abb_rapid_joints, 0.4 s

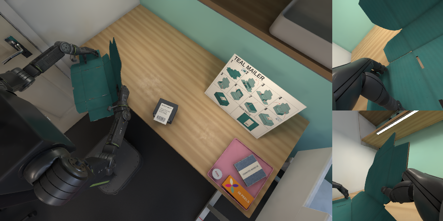R joints 2 -4 -31 69 -39 24 83, 449 131 856, 25 90 -35, 83 -1 56, 0, tips 23 50 99, 16 62 105, 3 39 105, -10 47 102, -23 49 91. L joints 7 43 -2 70 63 -47 -34, 497 461 813, 2 1 -100, -97 22 -2, 81, tips 15 10 103, 18 -89 104, 3 -92 105, -11 -90 102, -24 -88 86. Torso joints 814. Base. Camera 270 -404 1736, 27 21 -94, 64 -77 1
T_ROB_R: MoveAbsJ [1.5,-3.9,-30.8,69.5,-38.6,24.5,83.0], vmax, fine, tool0;
T_ROB_R: g_MoveTo 0.0;
T_ROB_R: Set_thumb [23.0,49.9,99.4];
T_ROB_R: Set_index [16.0,62.5,105.2];
T_ROB_R: Set_middle [3.4,39.1,104.6];
T_ROB_R: Set_ring [-10.4,47.3,102.1];
T_ROB_R: Set_little [-22.8,49.3,91.3];
T_ROB_L: MoveAbsJ [7.2,42.6,-2.2,70.3,63.2,-47.2,-34.2], vmax, fine, tool0;
T_ROB_L: g_MoveTo 80.6;
T_ROB_L: Set_thumb [15.1,10.4,103.4];
T_ROB_L: Set_index [17.7,-89.3,104.1];
T_ROB_L: Set_middle [2.8,-91.7,105.2];
T_ROB_L: Set_ring [-10.5,-90.1,102.1];
T_ROB_L: Set_little [-23.7,-87.9,85.7];
Set_torso [813.6];
Set_base [0.0,0.0,0.0];

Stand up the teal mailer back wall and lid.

T_ROB_R: MoveAbsJ [8.7,2.7,-40.7,74.3,-33.8,7.3,100.1], vmax, fine, tool0;
T_ROB_R: Set_thumb [14.9,57.0,95.7];
T_ROB_R: Set_index [17.2,53.3,103.9];
T_ROB_R: Set_middle [3.9,35.0,102.4];
T_ROB_R: Set_ring [-10.4,47.8,102.2];
T_ROB_R: Set_little [-22.8,49.2,91.3];
T_ROB_L: MoveAbsJ [9.9,42.9,-4.7,70.8,57.2,-51.8,-25.7], vmax, fine, tool0;
T_ROB_L: g_MoveTo 79.8;
T_ROB_L: Set_thumb [13.4,10.0,103.5];
T_ROB_L: Set_index [17.7,-89.0,104.2];
T_ROB_L: Set_middle [5.6,-79.4,107.7];
Set_base [-0.1,0.0,0.0];
